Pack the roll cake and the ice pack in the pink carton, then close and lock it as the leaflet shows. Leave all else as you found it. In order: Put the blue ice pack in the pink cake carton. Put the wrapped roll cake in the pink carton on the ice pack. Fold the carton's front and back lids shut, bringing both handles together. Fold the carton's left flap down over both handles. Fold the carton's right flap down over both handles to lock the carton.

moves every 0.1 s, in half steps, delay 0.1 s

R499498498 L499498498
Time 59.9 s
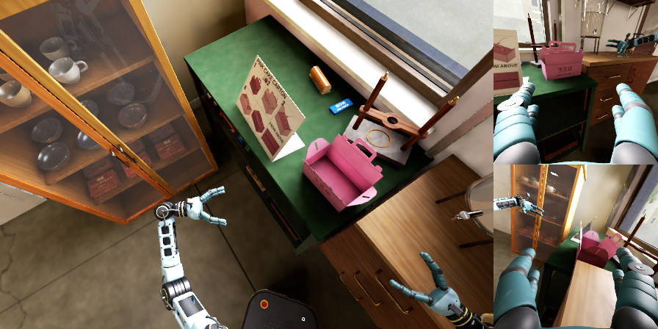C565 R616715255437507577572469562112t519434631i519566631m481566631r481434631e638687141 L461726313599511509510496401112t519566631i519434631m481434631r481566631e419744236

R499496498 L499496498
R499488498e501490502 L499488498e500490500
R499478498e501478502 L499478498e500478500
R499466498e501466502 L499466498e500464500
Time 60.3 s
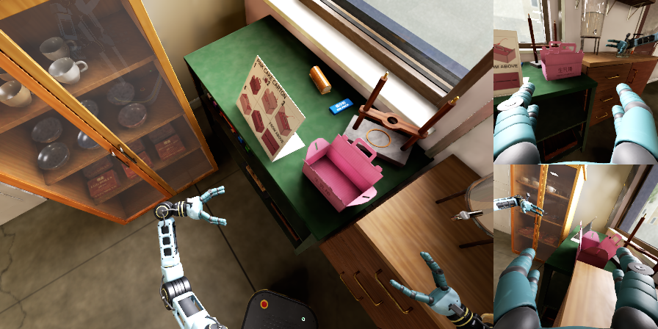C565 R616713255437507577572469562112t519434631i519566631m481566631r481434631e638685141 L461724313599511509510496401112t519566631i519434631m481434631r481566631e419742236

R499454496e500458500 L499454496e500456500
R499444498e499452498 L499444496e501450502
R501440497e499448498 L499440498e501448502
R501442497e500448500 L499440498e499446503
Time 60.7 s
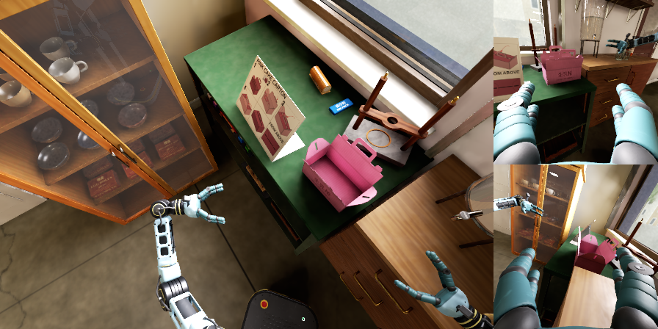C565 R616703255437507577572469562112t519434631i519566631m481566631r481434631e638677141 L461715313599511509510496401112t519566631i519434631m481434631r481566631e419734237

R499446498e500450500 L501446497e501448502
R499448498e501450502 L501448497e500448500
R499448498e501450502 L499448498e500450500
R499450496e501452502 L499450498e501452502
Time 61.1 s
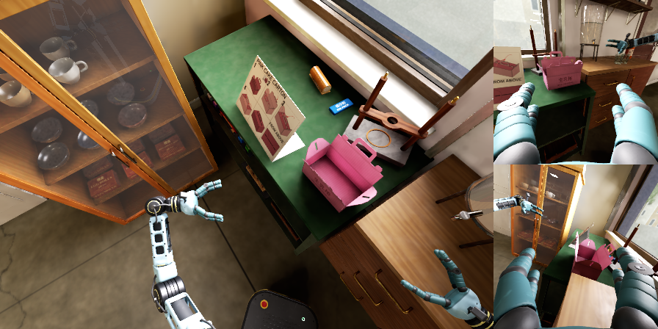C565 R616694255437507577572469562112t519434631i519566631m481566631r481434631e637667141 L461705313599511509510496401112t519566631i519434631m481434631r481566631e419724237

R499452496e500454500 L499452498e501454502
R499454498e501456502 L499454498e502454499
R499452498e501454502 L499452498e500452500
R499452498e501454502 L499452498e500452500
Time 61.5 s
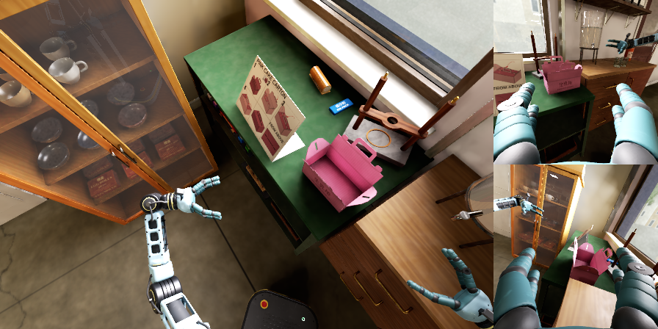C565 R616685255437507577572469562112t519434631i519566631m481566631r481434631e637659141 L461697313599511509510496401112t519566631i519434631m481434631r481566631e419716237

R499454498e501454502 L499454498e500454500
R499456498e501456502 L499456496e502454499
R499450498e500452500 L499450496e502452499
R499448496e500452500 L501448497e500450500
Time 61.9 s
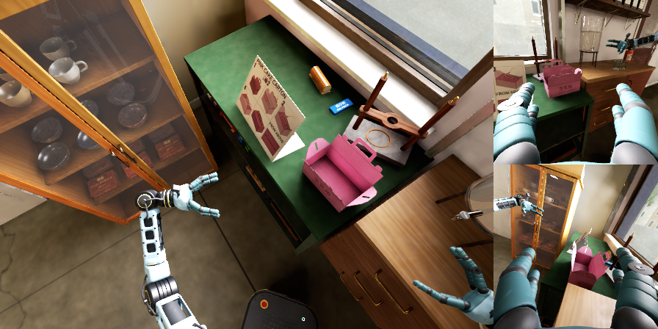C565 R616677255437507577572469562112t519434631i519566631m481566631r481434631e637650141 L461689313599511509510496401112t519566631i519434631m481434631r481566631e419708237

R499450496e500452500 L501450497e500450500
R499452496e501452502 L499452498e500450500
R499452498e501452502 L499450498e502450499
R501450497e501450502 L499448498e501450502
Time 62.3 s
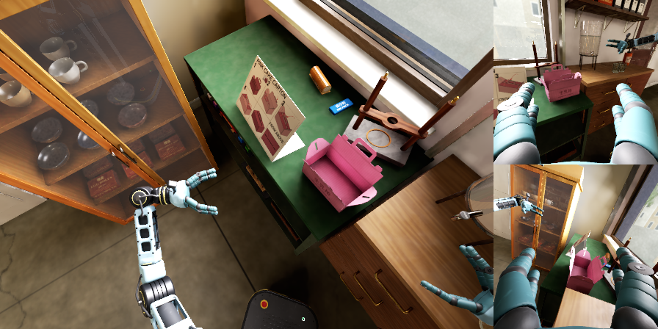C565 R616668255437507577572469562112t519434631i519566631m481566631r481434631e637641141 L461680313599511509510496401112t519566631i519434631m481434631r481566631e419699237

R501450497e501452502 L499450498e501452502
R499458498e501456502 L499458496e502456499
R499468498e503462503 L499468496e503460497
R499482496
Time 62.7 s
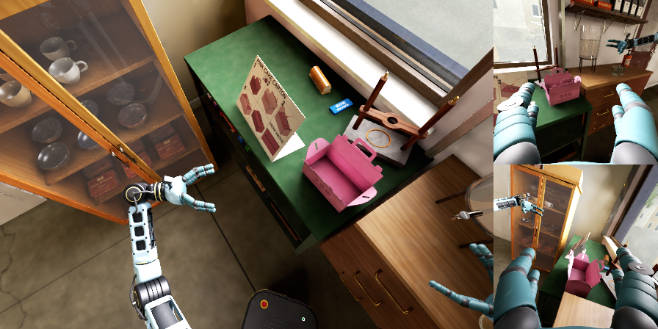C565 R616661255437507577572469562112t519434631i519566631m481566631r481434631e637635141 L461673313599511509510496401112t519566631i519434631m481434631r481566631e419692237

L499492498
hold
R499496498
hold
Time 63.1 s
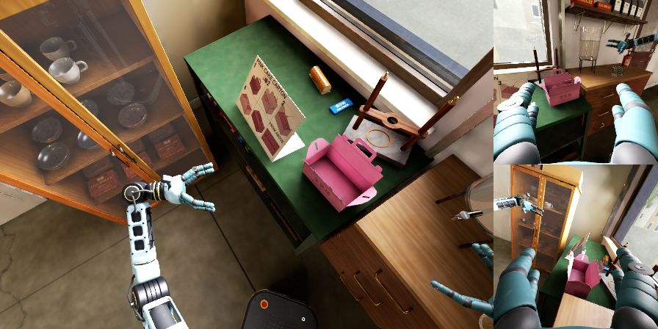C565 R616660255437507577572469562112t519434631i519566631m481566631r481434631e638632141 L461671313599511509510496401112t519566631i519434631m481434631r481566631e419689236

hold
hold
B503501503
B510505513
B519510525
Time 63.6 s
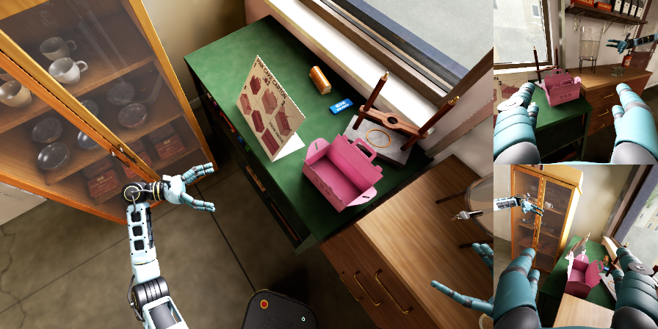C565 R616660255436507577572469562112t519434631i519566631m481566631r481434631e638632142 L461671313599511510510496401112t519566631i519434631m481434631r481566631e419689237

B529514538
B537519548
B544523558
B549526565
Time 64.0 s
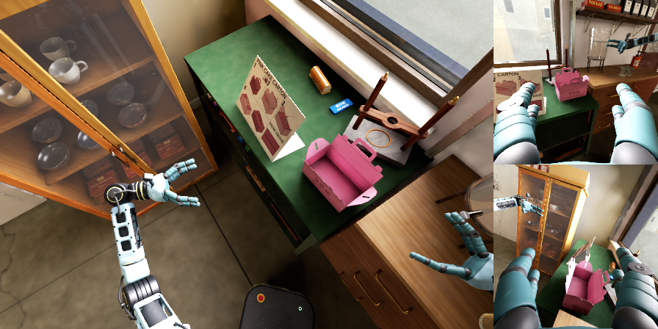C565 R602660282427507568563469571112t519434631i519566631m481566631r481434631e637632178 L441671320597511522523496403112t519566631i519434631m481434631r481566631e407689239

B553528570
B554530572
B555530573
B553529571
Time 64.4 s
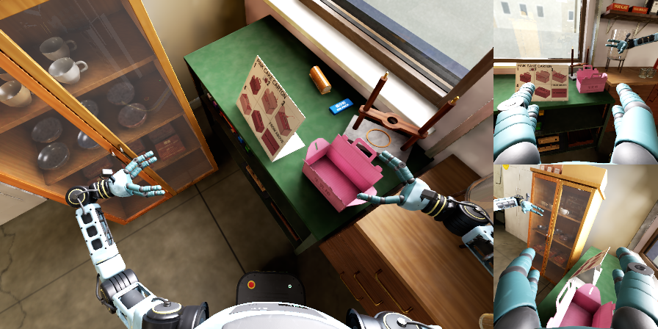C565 R571660324415507552547469582112t519434631i519566631m481566631r481434631e627632229 L405671327590511542542496410112t519566631i519434631m481434631r481566631e389689240

B550527567
B545524560
B539520552
B531516541
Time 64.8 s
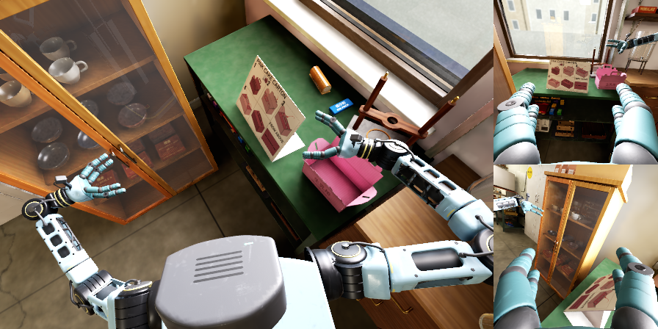C565 R534660355406507534530469590112t519434631i519566631m481566631r481434631e609631270 L371672326580511558559496419112t519566631i519434631m481434631r481566631e373689238

B523512530
B513507517
B506502507
B508498506
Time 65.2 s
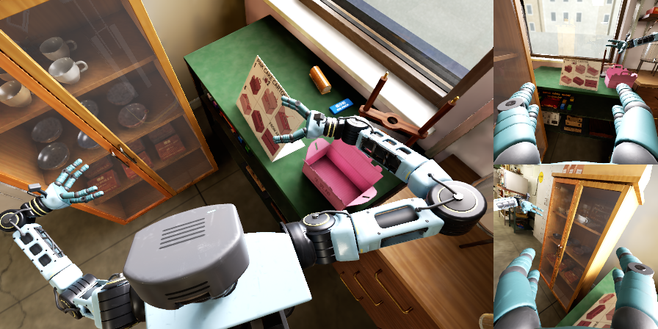C565 R518660365404507527523469592112t519434631i519566631m481566631r481434631e602631283 L357672324576511564565496424112t519566631i519434631m481434631r481566631e368689236

B518494513
B530492522
B540491528
B547490534
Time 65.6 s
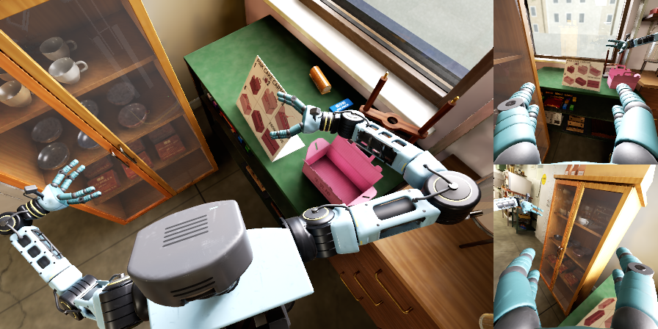C565 R513659373403507522519468593112t519434631i519566631m481566631r481434631e598632302 L355670325573511568569497427112t519566631i519434631m481434631r481566631e368689242

B552488537
B554488539
B553488539
B550488538
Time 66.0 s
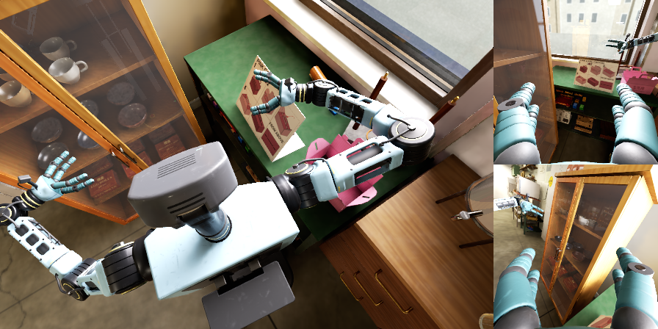C565 R497660398401507513510469594112t519434631i519566631m481566631r481434631e591632329 L344671334566511575575496434112t519566631i519434631m481434631r481566631e366689249

B546489534
B539491528
B530493522
B520495515
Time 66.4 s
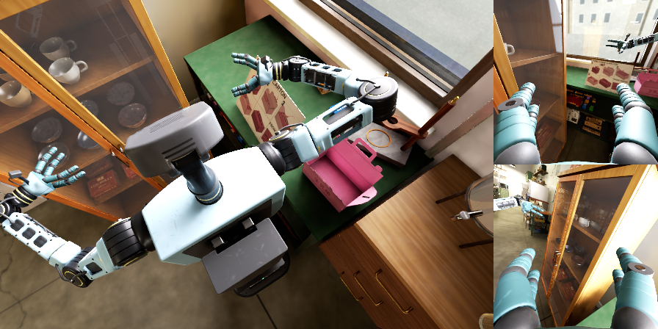C565 R477660420400507502499469595112t519434631i519566631m481566631r481434631e578631363 L332671340557511581582496443112t519566631i519434631m481434631r481566631e364689258

hold
hold
L505496492
hold
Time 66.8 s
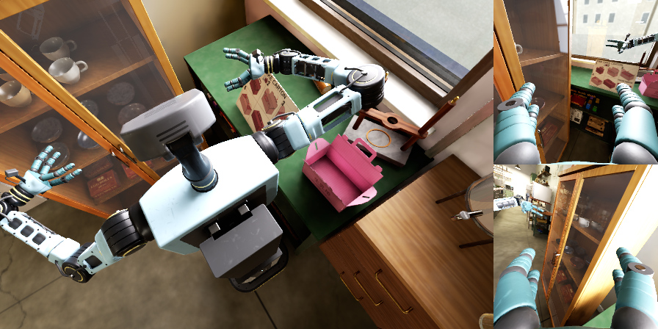C565 R474659423400507500498468595112t519434631i519566631m481566631r481434631e576631366 L331671340556511582583496444112t519566631i519434631m481434631r481566631e364689259

hold
hold
hold
hold
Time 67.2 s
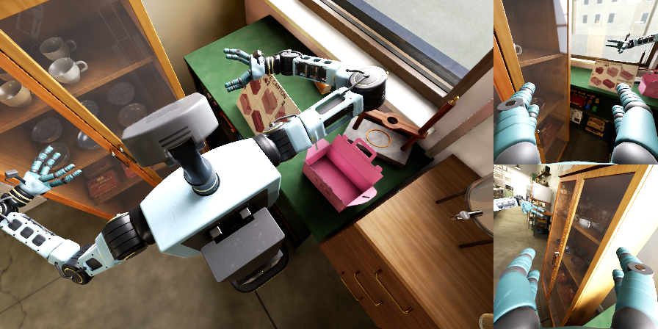C565 R474660423400507500498469595112t519434631i519566631m481566631r481434631e576632367 L330671341556511582583496444112t519566631i519434631m481434631r481566631e363689259

hold
hold
hold
hold
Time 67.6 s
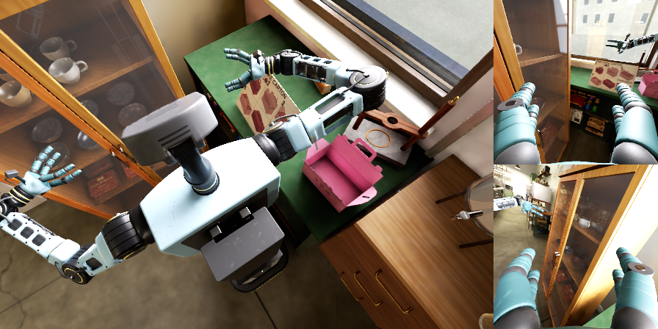C565 R474659422400507500498468595112t519434631i519566631m481566631r481434631e576632367 L331671340556511582583496444112t519566631i519434631m481434631r481566631e363689259

E499500
E486502
E461507
E427513
